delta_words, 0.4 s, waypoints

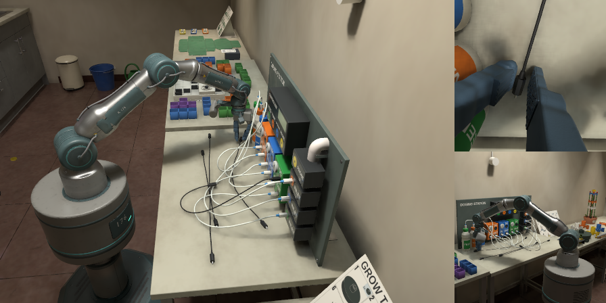R 58 820 1333, 1 100 0, -99 1 17, 18. Base. Camera 849, 0 56 83, 100 -1 0

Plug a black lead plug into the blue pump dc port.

R left 3 down 18 tipleft 1 B500500500
